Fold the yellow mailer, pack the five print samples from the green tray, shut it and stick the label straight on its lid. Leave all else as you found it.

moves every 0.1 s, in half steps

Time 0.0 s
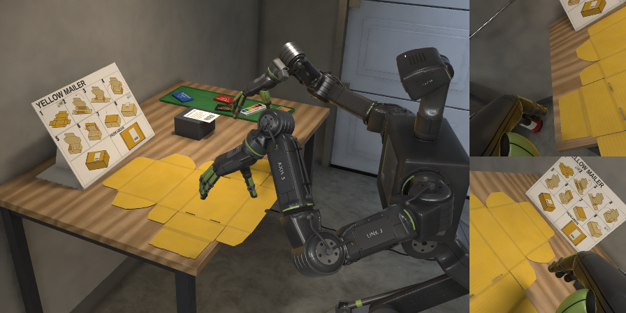C529 R516665617500600500401500513096t515488623i521606624m504606625r487607622l472604602e578660664 L496671511500600499599500488096t515512623i521394624m504394625r487393622l472396602e543674458

R502498500 L502498500
R502496500 L502496500
R502488500e500490500 L502488500e500490500
R502478498e500480500 L502478498e500480500
R502468498e500470500 L502468498e500470500
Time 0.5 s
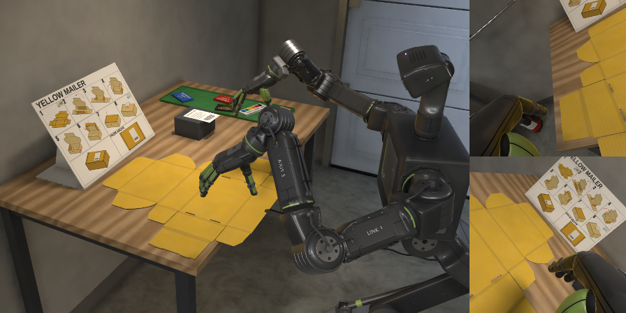C529 R516663617500600500401500513096t515488623i521606624m504606625r487607622l472604602e578658664 L496668511500600499599500488096t515512623i521394624m504394625r487393622l472396602e543672458

R502460498e498464498 L502460500e500464500
R502452500e496458498 L502452500e498456504
R502450500e498456498 L502450500e498456504
R502456500e500460500 L502456500e500460502
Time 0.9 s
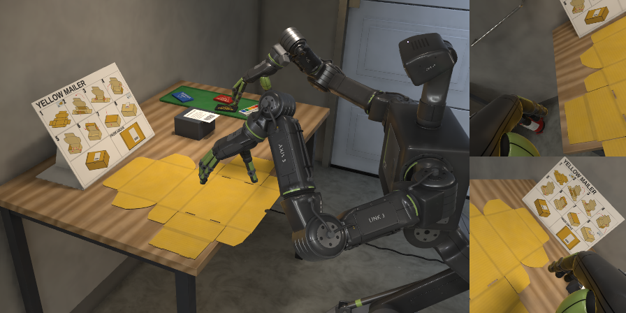C529 R516653617500600500401500513096t515488623i521606624m504606625r487607622l472604602e578649664 L496659511500600499599500488096t515512623i521394624m504394625r487393622l472396602e543662459

R502458498e500460500 L502458500e500460500
R502460500e500462500 L502460500e500462500
R502458500e500462500 L502458498e500462500
R502460500e500462500 L502460498e500462500
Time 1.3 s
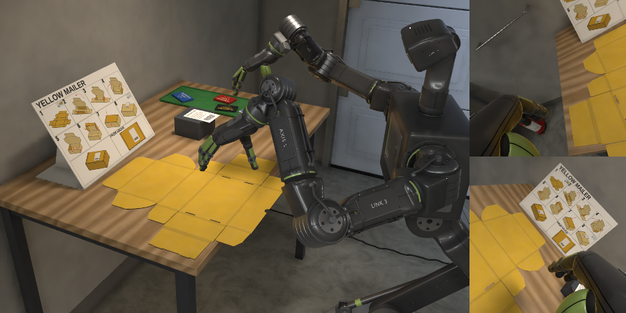C529 R516645617500600500401500513096t515488623i521606624m504606625r487607622l472604602e578640664 L496650511500600499599500488096t515512623i521394624m504394625r487393622l472396602e543654459

R502462498e500464500 L504462500e500464500
R504462498e498466500 L504464500e500466500
R504458500e498462500 L502458500e500462500
R502454500e500458500 L502454500e500456500
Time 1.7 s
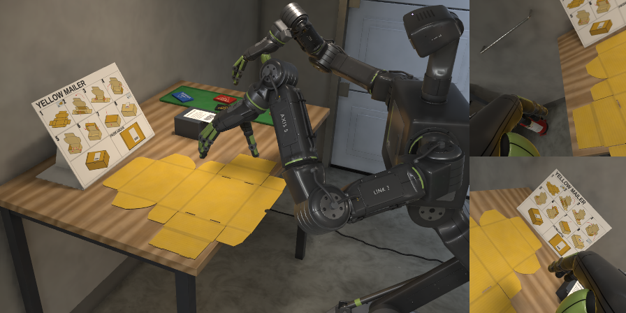C529 R516636617500600500401500513096t515488623i521606624m504606625r487607622l472604602e578632664 L496641511500600499599500488096t515512623i521394624m504394625r487393622l472396602e543645459

R502458500e500460500 L502458498e500460500
R502458498e500460500 L502458498e500462500
R502460498e500462500 L502460500e500462500
R502462500e500464500 L502462500e500464500
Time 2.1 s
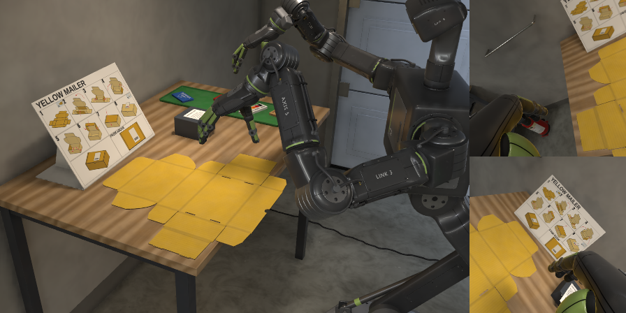C529 R516627617500600500401500513096t515488623i521606624m504606625r487607622l472604602e578623664 L496632511500600499599500488096t515512623i521394624m504394625r487393622l472396602e543636459

R502462500e498464500 L502462498e500464500
R502456500e498460500 L502458498e500460500
R504456498e500458500 L504456500e500458500
R504458498e500460500 L504458500e500460500
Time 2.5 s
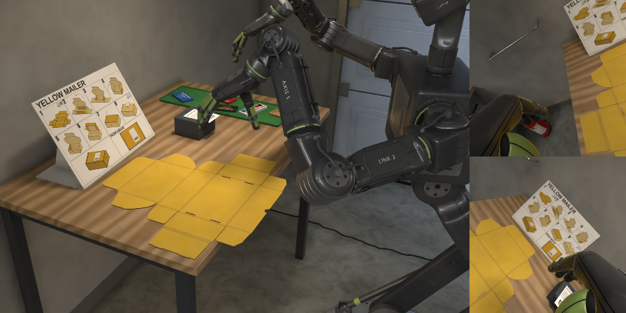C529 R516618617500600500401500513096t515488623i521606624m504606625r487607622l472604602e578614664 L496624511500600499599500488096t515512623i521394624m504394625r487393622l472396602e543627458

R502460500e500462500 L502460500e500462500
R502460500e498464500 L502460498e500464502
R502462500e500464500 L502462498e502464500
R502470498e502466502 L502470500e502468496
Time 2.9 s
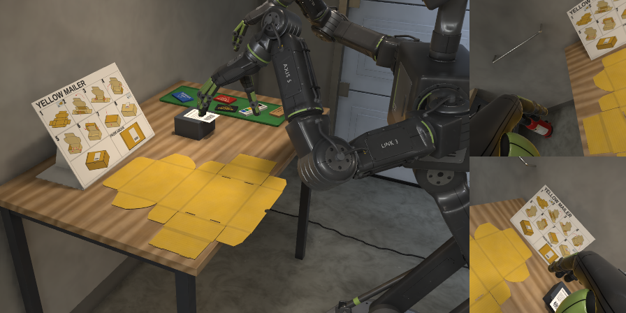C529 R516610617500600500401500513096t515488623i521606624m504606625r487607622l472604602e578605664 L496615511500600499599500488096t515512623i521394624m504394625r487393622l472396602e543619458

R504480498e502478502 L502478500e502478498
R504488498
hold
L504498498
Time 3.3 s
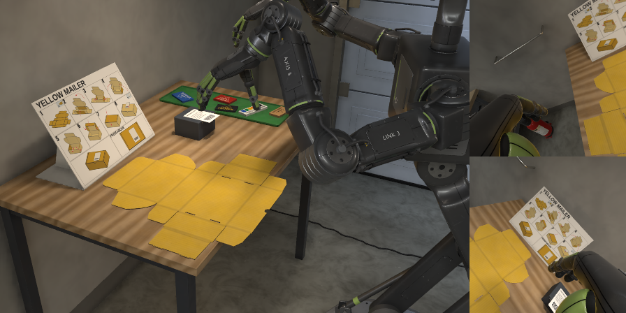C529 R516608617500600500401500514096t515488623i521606624m504606625r487607622l472604602e578602664 L496613511500600499599500488096t515512623i521394624m504394625r487393622l472396602e543616458

hold
hold
hold
R502498500 B504504494
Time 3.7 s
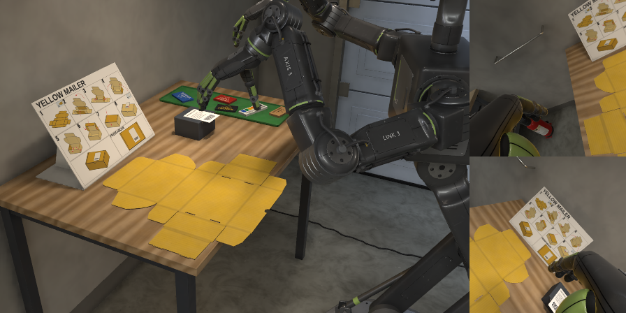C529 R516607617500600500401500514096t515488623i521606624m504606625r487607622l472604602e578602664 L496613511500600499599500488096t515512623i521394624m504394625r487393622l472396602e543616458

B512512481
B523521465
B533529452
B539535442
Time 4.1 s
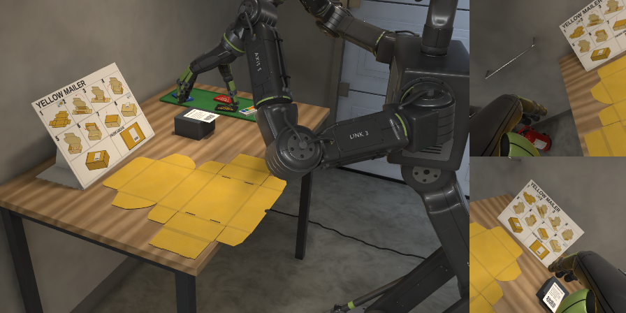C529 R513607622499600500403500525096t515488623i521606624m504606625r487607622l472604602e579602662 L480612519500600499597500476096t515512623i521394624m504394625r487393622l472396602e525616460

B543538437
B543537437
B539534442
B532528452
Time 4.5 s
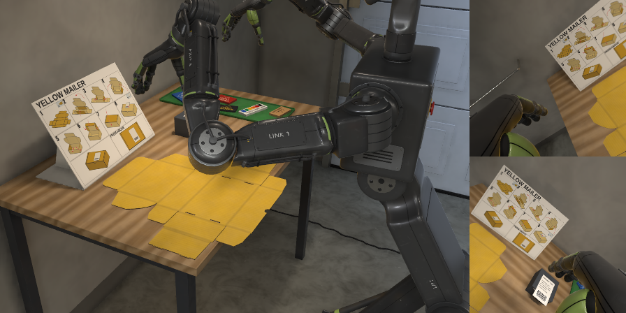C529 R507608629500600500410500543096t515488623i521606624m504606625r487607622l472604602e581603657 L455613534501600499591499459096t515512623i521394624m504394625r487393622l472396602e489616469

B523520465
B512511481
hold
hold
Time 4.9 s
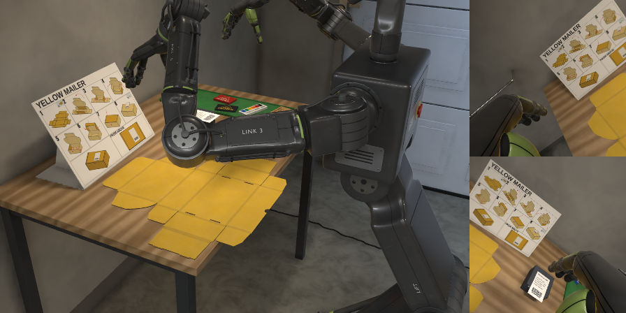C529 R507607632500600500412500547096t515488623i521606624m504606625r487607622l472604602e582602655 L451613540500600499589500454096t515512623i521394624m504394625r487393622l472396602e477616474

hold
hold
hold
hold
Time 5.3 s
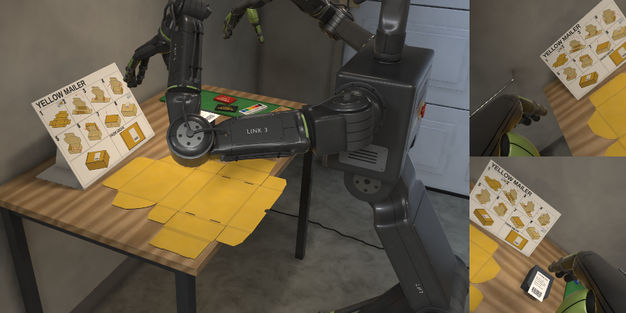C529 R507608632500600500412500547096t515488623i521606624m504606625r487607622l472604602e582602655 L451613540500600499589500454096t515512623i521394624m504394625r487393622l472396602e477616473

hold
hold
hold
hold
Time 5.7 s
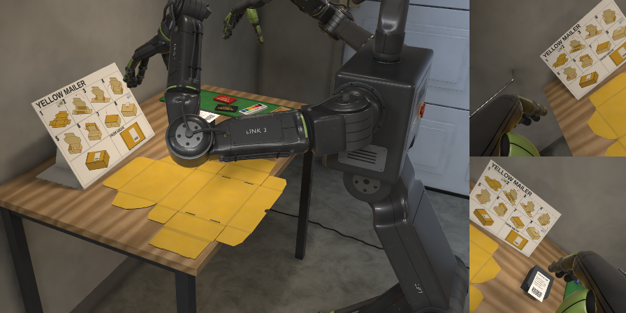C529 R507607632500600500412500547096t515488623i521606624m504606625r487607622l472604602e582602655 L452613539500600499589500454096t515512623i521394624m504394625r487393622l472396602e477616473

hold
R498500496498500500500
R497502490492500502500
R497504482488502503500e504504502
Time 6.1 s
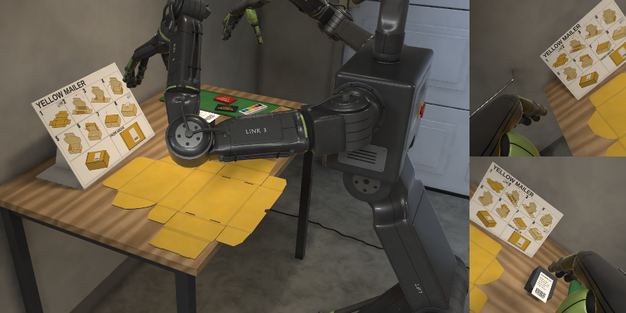C529 R506608630499600496412501547096t515488623i521606624m504606625r487607622l472604602e581603655 L451613540500600499589500454096t515512623i521394624m504394625r487393622l472396602e477616473

R497506476484504505500e506502502
R496506470478504505500e506502502
R496508464472504505500e504508502
R494508458466506506500e506508502
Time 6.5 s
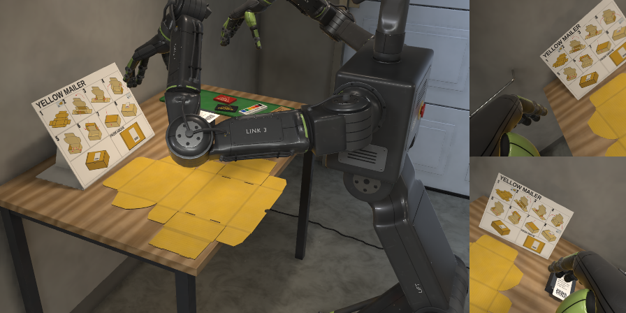C529 R505610622495597477413506549096t515488623i521606624m504606625r487607622l472604602e583603655 L451613540500600499589500454096t515512623i521394624m504394625r487393622l472396602e477616473

R495508452458508506500e512512505
R495506446452510503500e512512505
R497500440446514501500e508508502
R499496438440516497500e508510502
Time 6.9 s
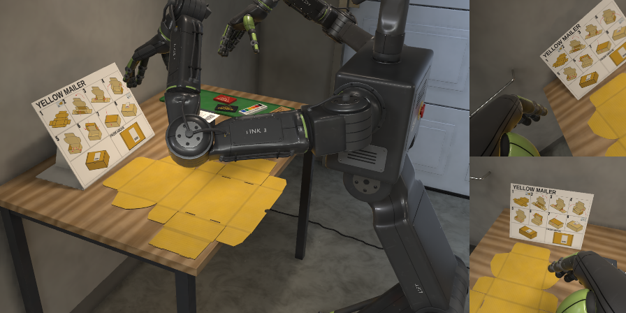C529 R503611609489582443417524551096t515488623i521606624m504606625r487607622l472604602e585605656 L451613540500600499589500454096t515512623i521394624m504394625r487393622l472396602e477616473

R501490436434518493500e514510505
R503484436429520488500e516512505
R503476438423524484500e516516505
R503468444417526478500e514514503
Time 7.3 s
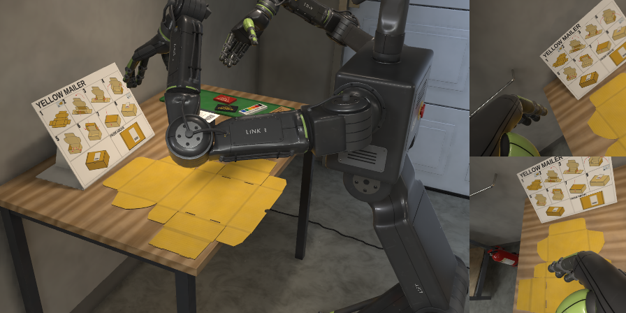C529 R503605594483540410430559540096t515488623i521606624m504606625r487607622l472604602e589608657 L451613540500600499589500454096t515512623i521394624m504394625r487393622l472396602e477616473

R503460450413528471500e520514505
R502456462410530463500e518514505
R497450476404530457500e520512505
R493450488400530451500e518512503
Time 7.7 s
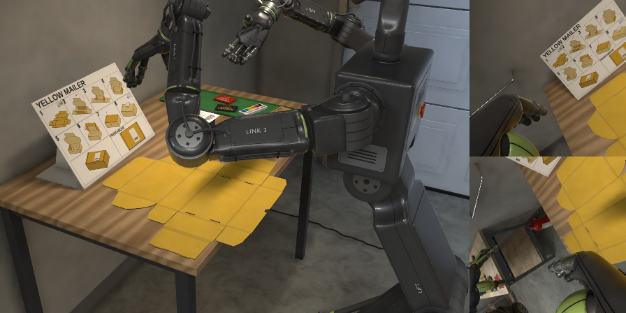C529 R501593587464481409457590498096t515488623i521606624m504606625r487607622l472604602e593610658 L451613539500600499589500454096t515512623i521394624m504394625r487393622l472396602e477616473

R490454503397528445500e520516503
R485458519395528438500e522514503
R480468535393528432500e524516503
R476480545390526430500e520510501
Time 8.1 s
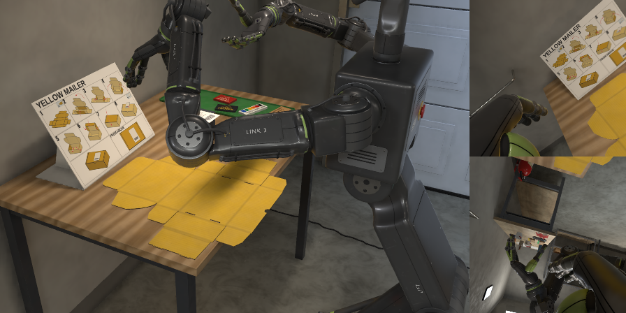C529 R496584594429448453492572431096t515488623i521606624m504606625r487607622l472604602e598613659 L451613540500600499589500454096t515512623i521394624m504394625r487393622l472396602e477616473

R473496555388524428500
R473512565386522426500
R474530569384520426500
R478544569384522428500
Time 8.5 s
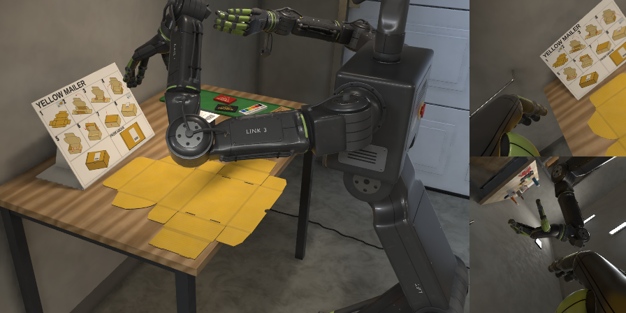C529 R488589611402480505497493400096t515488623i521606624m504606625r487607622l472604602e604615659 L451613540500600499589500454096t515512623i521394624m504394625r487393622l472396602e477616473

R484560567384524430500
R491572564383526434500
R499584560383528436500
R507594556385532438500e524508499
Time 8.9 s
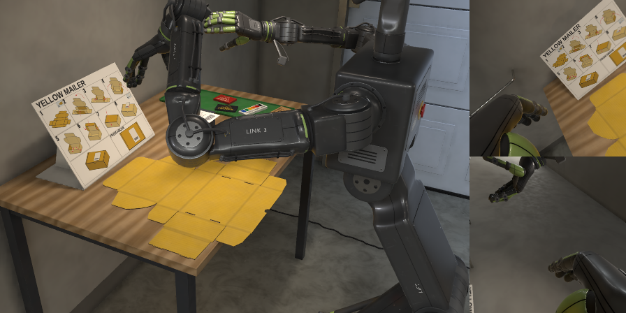C529 R487609626410541514458428445096t515488623i521606624m504606625r487607622l472604602e609618659 L451613540500600499589500454096t515512623i521394624m504394625r487393622l472396602e477616473

R513604553391538440500e518502499
R515612551411544443500e506508498
R514616543445544445500e492516500
R514612533475536447500e478520499
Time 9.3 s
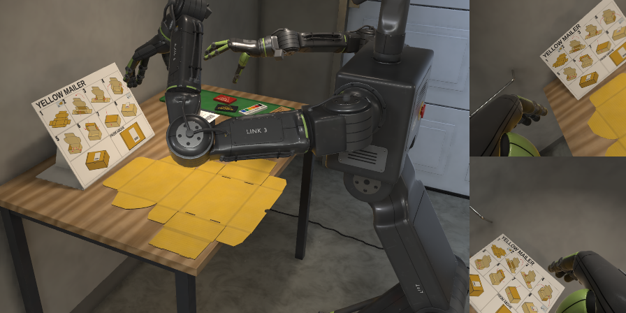C529 R490633635435576503424435503096t515488623i521606624m504606625r487607622l472604602e611620659 L451613540500600499589500454096t515512623i521394624m504394625r487393622l472396602e477616473

R519608523489526447500e472528497
R525604511495518448500e474532497
R532598502499508448500e466536492
R530588492507498452500e466542490
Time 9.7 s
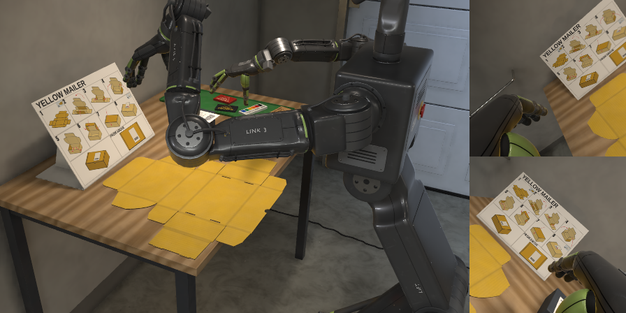C529 R497660639475597505405475518096t515488623i521606624m504606625r487607622l472604602e605626658 L451613540500600499589500454096t515512623i521394624m504394625r487393622l472396602e477616473

R523576487510488460500e465548486
R517562485512482467500e469548484
R517552487509482472500e475542485
R517544487507482476500e479542483
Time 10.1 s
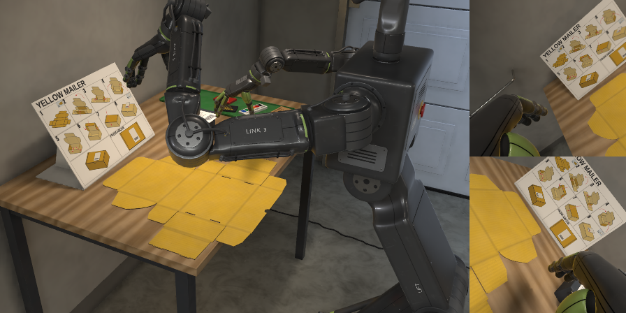C529 R502674636498599511400498505096t515488623i521606624m504606625r487607622l472604602e599636655 L451613540500600499589500454096t515512623i521394624m504394625r487393622l472396602e477616473

R517540485505482478500e481538483
R517534485503484482500e483530485
R515528487503488484500e487528487
R515524489501490486500e489524487
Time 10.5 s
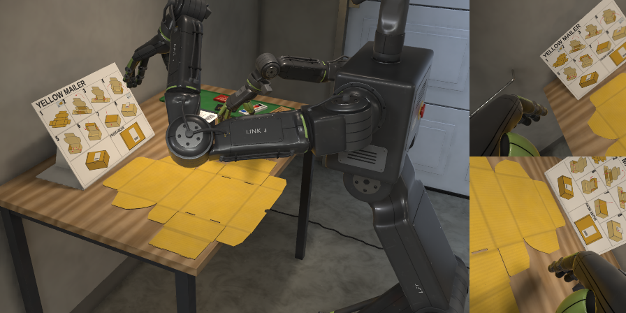C529 R506682633511599513401512493096t515488623i521606624m504606625r487607622l472604602e596643651 L451613540500600499589500454096t515512623i521394624m504394625r487393622l472396602e477616473

R511516491501490490500e493518490
R508510494500494494500e494510494
R504506496500498498500e496508496
hold
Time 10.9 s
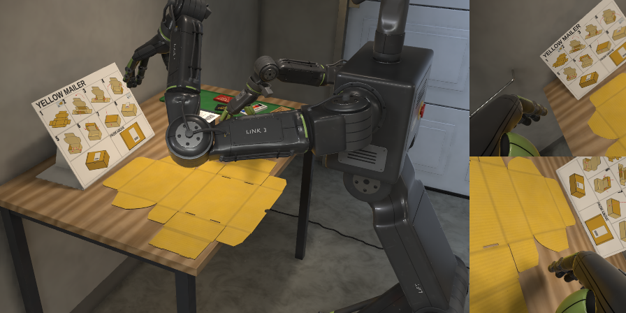C529 R507684632514598514402516489096t515488623i521606624m504606625r487607622l472604602e596646650 L451613540500600499589500454096t515512623i521394624m504394625r487393622l472396602e477616473

R502498498
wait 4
R502496498
hold
R502496498
R502496498
hold
hold
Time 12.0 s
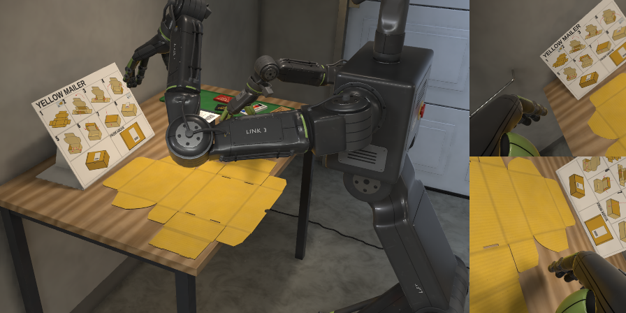C529 R507684632514598514402515490096t515488623i521606624m504606625r487607622l472604602e596646650 L451613540500600499589500454096t515512623i521394624m504394625r487393622l472396602e477616473

R502502498 L502524494498506500500e503502474
R502504498 L503552488496510500500e509506448
R502506498 L503572482496514500500e515520437
R502508498500498500500 L505582480496518498500e517530445
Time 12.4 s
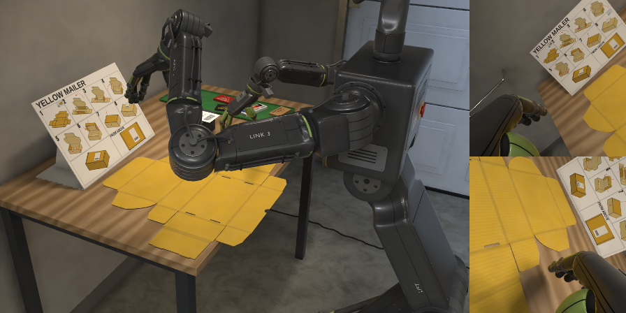C529 R507685632514598514402515489096t515488623i521606624m504606625r487607622l472604602e596646650 L452625537500600496584498446096t515512623i521394624m504394625r487393622l472396602e479618464

R500512498 L505590480494518498500
R502514498 L503592480494518500500
R502512500 L503588482496518500500
R502516500 L503590482494518498500
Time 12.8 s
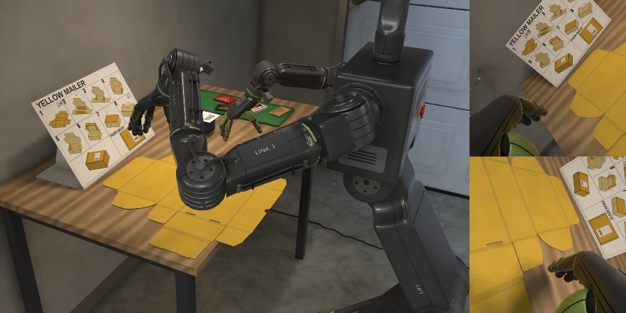C529 R507689632514598514402516489096t515488623i521606624m504606625r487607622l472604602e596648649 L452646533500600492576494435096t515512623i521394624m504394625r487393622l472396602e484627454

R502518498 L503588482494518500500
R502518498 L503588482494518500500
R502516500 L503590482494518500500
R502514500 L501590484496518500500
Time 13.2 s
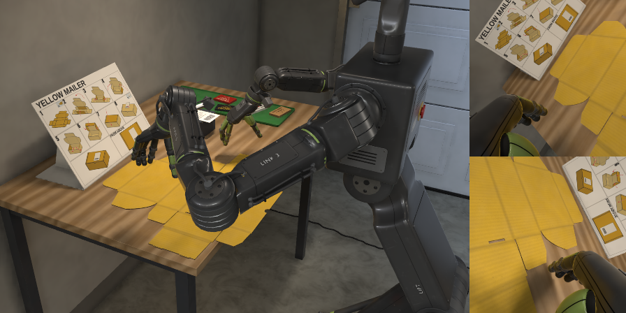C529 R507693632514598514402516489096t515488623i521606624m504606625r487607622l472604602e597649649 L452666529499599487566490425096t515512623i521394624m504394625r487393622l472396602e489634447

R502512500 L501590484496518498500
R502510500 L503590484494518498500
R502508498 L503590484494518500500
R502508498 L501586486496518500500
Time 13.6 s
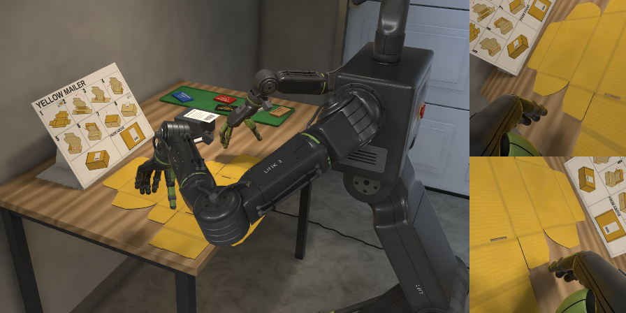C529 R507696632514598514402516489096t515488623i521606624m504606625r487607622l472604602e597650648 L452687525499598482554486417096t515512623i521394624m504394625r487393622l472396602e493639443

R502506500 L501570488496514500500
R502502500 L503550490496510500500
L502526494
hold
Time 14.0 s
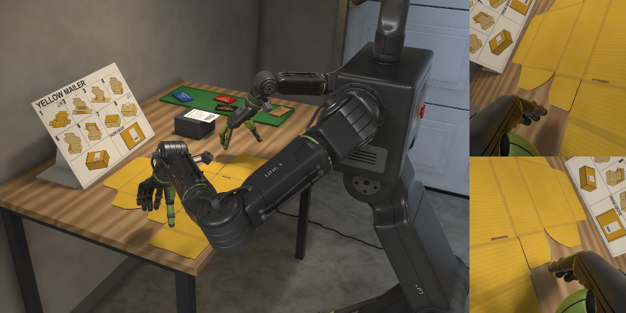C529 R507696632514598514402516489096t515488623i521606624m504606625r487607622l472604602e597651648 L452697523498598480549484414096t515512623i521394624m504394625r487393622l472396602e495642443

hold
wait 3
L504494500
hold
hold
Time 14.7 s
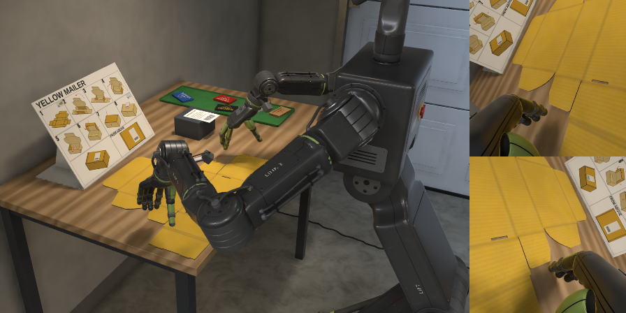C529 R507696632514598514402516489096t515488623i521606624m504606625r487607622l472604602e597651648 L452696523498598480549484414096t515512623i521394624m504394625r487393622l472396602e495642443

hold
R502516500 L500516500
R502534500 L500534500
R502542498 L500542502
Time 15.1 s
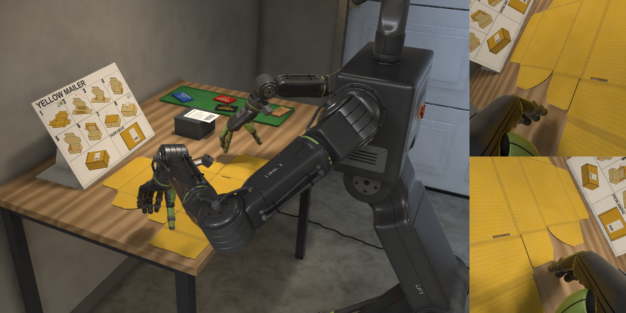C529 R507700632514598514402516489096t515488623i521606624m504606625r487607622l472604602e598652647 L452700523498598480549484414096t515512623i521394624m504394625r487393622l472396602e495644443

R500540500 L500542502
R500538500 L500540502502500502500
R502532500 L500534500
R502518498500500500500 L502518500
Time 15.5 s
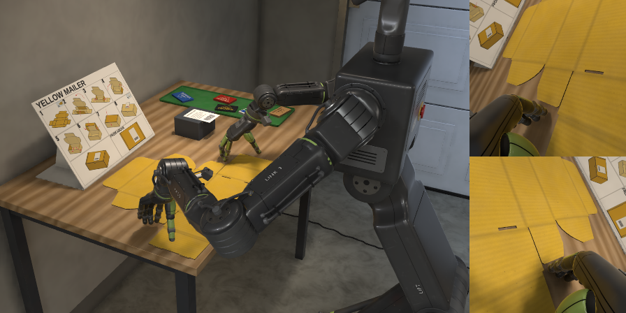C529 R507709632514598514402516489096t515488623i521606624m504606625r487607622l472604602e598655645 L452709524497598481549485414096t515512623i521394624m504394625r487393622l472396602e497647444

hold
L502498500
hold
hold
R504502500 L500500500
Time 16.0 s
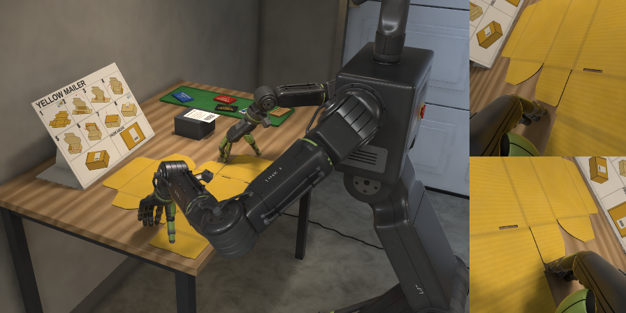C529 R507709632513598514402515489096t515488623i521606624m504606625r487607622l472604602e598655645 L452710524497598481549485414096t515512623i521394624m504394625r487393622l472396602e497648445

Rm501501500 L502502498
R504504500 L502504498
L502504500
Rm501502501
